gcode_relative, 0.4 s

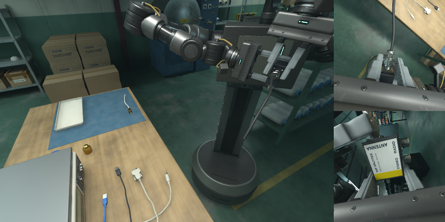R 441 4 340, 36 93 -8, 6 -11 -99, 55. L 520 -26 362, 18 -20 -96, -38 -92 12, 28. Camera 961 -152 513, -77 -29 -57, -34 94 -3

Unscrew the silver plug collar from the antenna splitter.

T1 G91 G1 X0.0 Y0.8 Z0.0 A0.3 B-0.2 C0.0 S44.7
T2 G91 G1 X0.4 Y-0.2 Z-1.2 A-4.3 B1.8 C-0.5 S29.2
